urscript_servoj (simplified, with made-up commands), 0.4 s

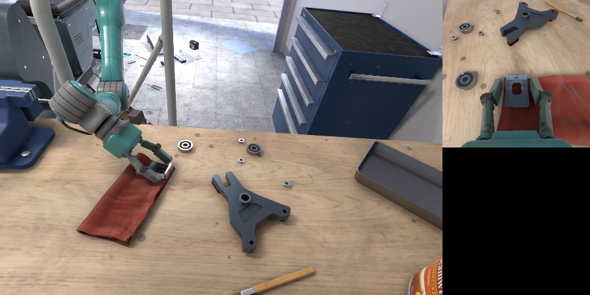R joints 35 45 81 46 -95 133, 1022 -305 1029, 69 40 -61, 50 -87 0, 54. Camera 1384 -524 1491, -46 57 -68, 72 69 9
servoj([0.6168, 0.7819, 1.4199, 0.8087, -1.6601, 2.3135])
rq_move(111)

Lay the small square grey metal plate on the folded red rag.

servoj([0.6149, 0.8122, 1.4276, 0.8097, -1.6860, 2.3427])
